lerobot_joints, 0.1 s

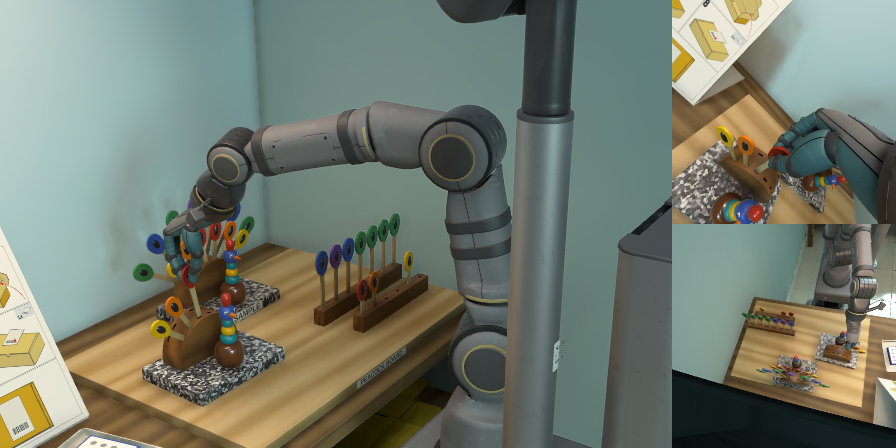R joints -20 3 -8 101 -11 42 19, 508 87 181, -3 0 -100, 100 -2 -3, 3, tips 13 32 104, 18 48 104, 4 48 103. Torso joints 473. Base. Camera -407 950 717, 56 -75 -35, -81 -59 -2
{"j1.pos": -19.7, "j2.pos": 2.8, "j3.pos": -7.6, "j4.pos": 101.2, "j5.pos": -11.0, "j6.pos": 42.2, "j7.pos": 19.2, "grip.pos": 4, "thumb_x.pos": 12.5, "thumb_y.pos": 31.8, "thumb_z.pos": 104.5, "index_x.pos": 17.8, "index_y.pos": 47.9, "index_z.pos": 104.2, "middle_x.pos": 3.9, "middle_y.pos": 47.5, "middle_z.pos": 103.4, "t1.pos": 473.2, "forward.pos": 0.0, "left.pos": 0.0, "turn_left.pos": 0.0}

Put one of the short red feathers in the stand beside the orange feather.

{"j1.pos": -19.6, "j2.pos": 2.9, "j3.pos": -7.6, "j4.pos": 101.4, "j5.pos": -11.1, "j6.pos": 41.8, "j7.pos": 19.3, "grip.pos": 0, "thumb_x.pos": 11.9, "thumb_y.pos": 40.6, "thumb_z.pos": 101.5, "index_x.pos": 17.4, "index_y.pos": 43.4, "index_z.pos": 102.6, "middle_x.pos": 4.1, "middle_y.pos": 42.5, "middle_z.pos": 101.2, "t1.pos": 473.2, "forward.pos": 0.0, "left.pos": -0.1, "turn_left.pos": 0.0}
